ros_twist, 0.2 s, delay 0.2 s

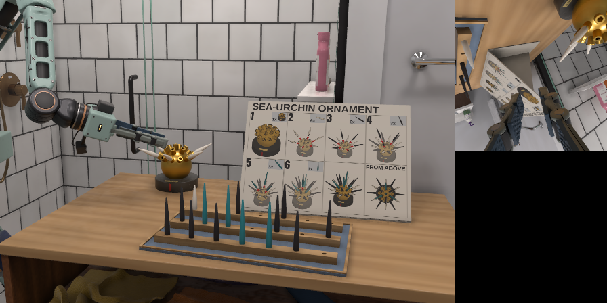R 572 -137 184, 88 32 -35, -29 95 13, 26. Base. Camera 685 -1342 425, 5 97 -22, 100 -5 0

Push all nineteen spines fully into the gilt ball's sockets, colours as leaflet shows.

twist: {linear: {x: 0.001, y: -0.149, z: -0.067}, angular: {x: -0.09, y: -0.33, z: 0.00}}
gripper: {position: 0.026}
cmd_vel: {linear: {x: 0.000, y: 0.000}, angular: {z: 0.00}}
